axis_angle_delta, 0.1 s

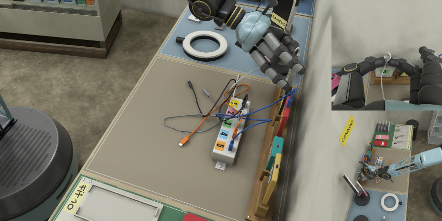R 1107 189 163, 92 -9 -37, -7 -99 7, 4, tips 0 -16 160, 30 94 177, 0 12 162, -30 94 177. Camera 1022 -597 721, -23 64 -73, 94 33 -1

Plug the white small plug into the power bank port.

position: 0.0 0.0 -0.6; rotation: 0.54 0.32 0.78 0.4; gripper: 0.0; thumb: 0.0 1.3 -0.9; index: 0.0 0.1 -0.1; middle: 0.0 -2.0 -1.3; ring: 0.0 0.1 -0.1
